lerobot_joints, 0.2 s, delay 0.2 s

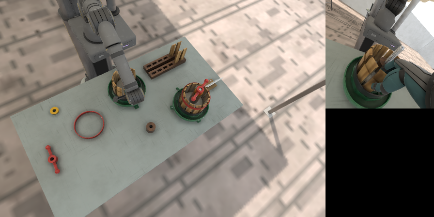R joints 10 54 6 70 3 95 -152, 449 -41 906, -10 -13 -99, -86 51 2, 10, tips 13 27 105, 21 49 106, 5 50 106. Torso joints 579. Base. Camera 856 -231 1775, -25 32 -92, 56 82 13
{"j1.pos": 10.4, "j2.pos": 53.7, "j3.pos": 6.0, "j4.pos": 69.6, "j5.pos": 3.5, "j6.pos": 95.1, "j7.pos": -152.3, "grip.pos": 13, "thumb_x.pos": 12.7, "thumb_y.pos": 26.7, "thumb_z.pos": 104.8, "index_x.pos": 20.9, "index_y.pos": 49.5, "index_z.pos": 105.8, "middle_x.pos": 4.7, "middle_y.pos": 49.5, "middle_z.pos": 105.7, "t1.pos": 579.2, "forward.pos": 0.0, "left.pos": 0.0, "turn_left.pos": 0.0}

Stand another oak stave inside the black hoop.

{"j1.pos": 10.3, "j2.pos": 52.2, "j3.pos": 6.1, "j4.pos": 69.7, "j5.pos": 3.7, "j6.pos": 96.3, "j7.pos": -152.1, "grip.pos": 25, "thumb_x.pos": 12.7, "thumb_y.pos": 23.2, "thumb_z.pos": 104.8, "index_x.pos": 20.9, "index_y.pos": 54.3, "index_z.pos": 105.8, "middle_x.pos": 4.7, "middle_y.pos": 54.3, "middle_z.pos": 105.7, "t1.pos": 579.3, "forward.pos": 0.0, "left.pos": 0.2, "turn_left.pos": 0.0}
